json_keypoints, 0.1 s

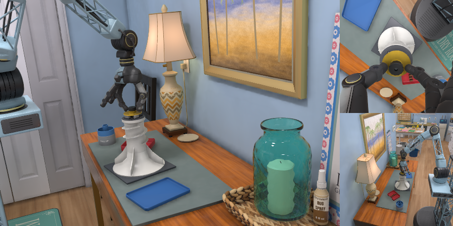R 526 -222 1055, 0 0 -100, -59 80 0, 41, tips 0 -33 176, 30 125 157, 0 31 178, -30 125 157. Camera -22 -1596 1414, 45 85 -26, 87 -49 -8
{"arm": {"points": [526.1, -222.2, 1174.7, 544.1, -246.6, 1054.7, 508.0, -197.8, 1054.7], "thumb": [0.0, -33.0, 175.8], "index": [30.3, 124.7, 156.6], "middle": [0.0, 31.0, 178.2], "ring": [-30.3, 124.6, 156.7]}}

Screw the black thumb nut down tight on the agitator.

{"arm": {"points": [526.2, -222.5, 1174.1, 552.2, -236.8, 1054.1, 500.2, -207.9, 1054.2], "thumb": [0.0, -31.6, 175.8], "index": [30.3, 124.1, 157.0], "middle": [0.0, 29.5, 178.1], "ring": [-30.3, 124.4, 156.9]}}
